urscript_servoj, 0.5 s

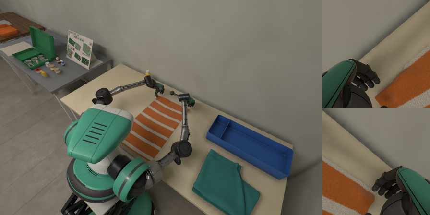R joints 102 19 -58 61 49 -79 30, 765 -109 867, 0 1 -100, 100 7 0, 43, tips 15 18 124, 21 76 126, 4 76 125, -13 76 122, -28 79 109. L joints 115 29 -84 67 68 -69 38, 758 144 861, 0 0 -100, -100 4 0, 43, tips 15 -18 124, 21 -76 125, 4 -76 126, -12 -77 122, -28 -78 109. Torso joints 89. Base. Camera -15 -451 1761, 54 40 -74, 61 -79 1
servoj([1.7827, 0.3315, -1.0081, 1.0733, 0.8533, -1.3753, 0.5279]) # right
rq_move(141) # right
set_thumb([0.015, 0.018, 0.124]) # right
set_index([0.021, 0.076, 0.126]) # right
set_middle([0.004, 0.076, 0.125]) # right
set_ring([-0.013, 0.076, 0.122]) # right
set_little([-0.028, 0.079, 0.109]) # right
servoj([2.0039, 0.5095, -1.4595, 1.1633, 1.1854, -1.2016, 0.6650]) # left
rq_move(140) # left
set_thumb([0.015, -0.018, 0.124]) # left
set_index([0.021, -0.076, 0.125]) # left
set_middle([0.004, -0.076, 0.126]) # left
set_ring([-0.012, -0.077, 0.122]) # left
set_little([-0.028, -0.078, 0.109]) # left
set_torso([0.089])
set_base([0.000, 0.000, 0.0000])

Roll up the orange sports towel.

servoj([1.7929, 0.4193, -1.0002, 1.3064, 0.8884, -1.5129, 0.6324]) # right
rq_move(132) # right
set_thumb([0.015, 0.016, 0.124]) # right
set_index([0.021, 0.077, 0.126]) # right
set_middle([0.004, 0.078, 0.125]) # right
set_ring([-0.013, 0.078, 0.122]) # right
set_little([-0.027, 0.080, 0.109]) # right
servoj([2.0485, 0.5988, -1.4305, 1.3760, 1.1885, -1.3115, 0.7639]) # left
rq_move(132) # left
set_thumb([0.015, -0.017, 0.124]) # left
set_index([0.021, -0.077, 0.125]) # left
set_middle([0.004, -0.077, 0.125]) # left
set_ring([-0.012, -0.078, 0.122]) # left
set_little([-0.028, -0.080, 0.109]) # left
